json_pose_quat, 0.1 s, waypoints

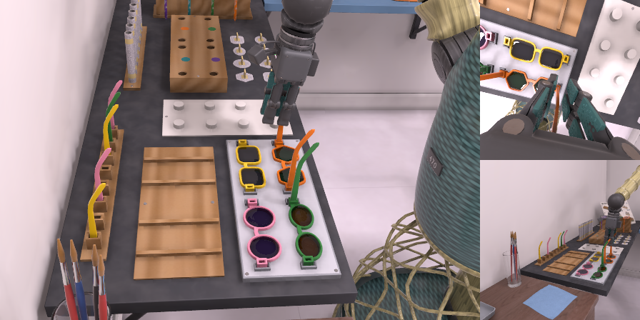R 513 -84 92, 14 0 -99, -1 -100 0, 20. Camera 695 738 640, -11 -77 -63, -99 9 6
{"arm": {"position": [0.513, -0.084, 0.092], "rotation": [0.002, -0.998, 0.005, -0.068], "gripper": 0.020}}

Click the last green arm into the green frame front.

{"arm": {"position": [0.547, -0.085, 0.093], "rotation": [0.000, -0.998, 0.002, -0.070]}}
